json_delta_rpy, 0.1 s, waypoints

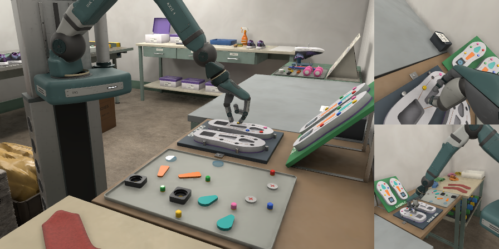R 499 384 56, -2 -2 -100, 77 64 -3, 6, tips 16 32 124, 16 63 125, 6 43 71. Camera 1171 -352 388, -74 58 -34, 62 79 0

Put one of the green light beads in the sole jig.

{"arm": {"position": {"x": 38.2, "y": -99.2, "z": 4.7}, "rotation": {"roll": 0.2, "pitch": -0.1, "yaw": -10.4}, "grip": 0.19, "thumb": {"thumb_x": -0.3, "thumb_y": -9.0, "thumb_z": 0.0}, "index": {"index_x": -0.9, "index_y": 7.3, "index_z": 0.2}, "middle": {"middle_x": 0.0, "middle_y": 0.2, "middle_z": 3.0}}}
